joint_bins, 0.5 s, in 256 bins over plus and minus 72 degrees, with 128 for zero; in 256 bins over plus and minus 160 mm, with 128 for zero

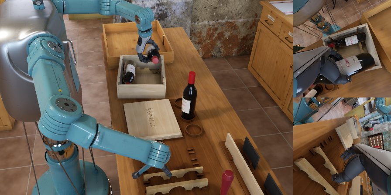R joints 51 90 -76 80 146 -54 -131, 384 -523 88, 40 -5 -91, 11 99 0, 63, tips 15 8 124, 21 86 125, 4 86 126. L joints 86 13 -81 86 74 -100 -99, 512 67 192, 67 19 -72, 72 8 69, 53, tips 13 -12 125, 21 -80 125, 4 -80 125. Torso joints 376. Base. Camera 118 -1172 924, 23 76 -61, 96 -28 0

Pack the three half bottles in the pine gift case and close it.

128 128 128 128 128 128 128 168 128 128 128 128 128 128 128 128 128 127 121 110 112 119 123 109 100 128 129 128 128 128 128 129 129 127 128 128 128 128
